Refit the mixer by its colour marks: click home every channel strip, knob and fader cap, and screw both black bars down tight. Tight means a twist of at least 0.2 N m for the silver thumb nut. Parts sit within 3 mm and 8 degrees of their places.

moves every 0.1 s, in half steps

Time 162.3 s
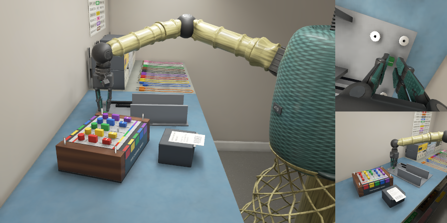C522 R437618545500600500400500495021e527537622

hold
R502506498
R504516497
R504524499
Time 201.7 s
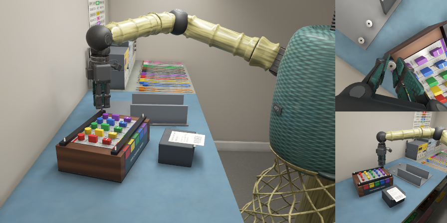C522 R445596498500600500547500412020e515530596

R500506498500474500500
R500508500500474500500
R500512500500476500500
R502510500500476500500e498510502
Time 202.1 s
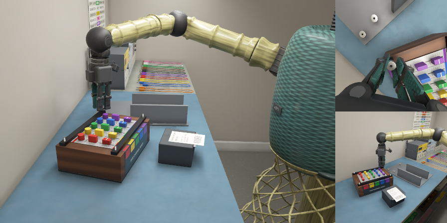C522 R445598497500600500563500422020e514532596

R502508500500476500500e498510502
R500504500500486500500e498510502
hold
hold
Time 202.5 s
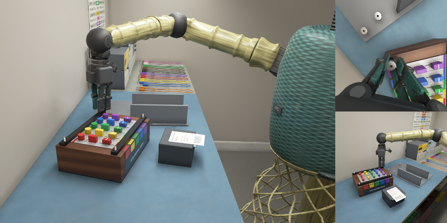C522 R445598497500600500569500428020e514534596

R500502502500542500500
R500502502500586500500e501486496
R500502502500604500500
R500502502500608500500e503482496
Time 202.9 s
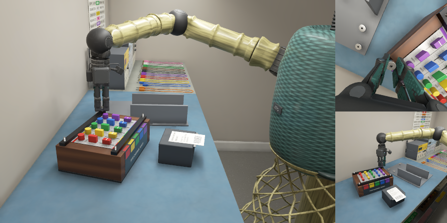C522 R445598497499600500517500401020e514531596

R500502502500608498500
R500502502500608498500e501484492
R500502502500608500500
R500502502500608500500e503482496
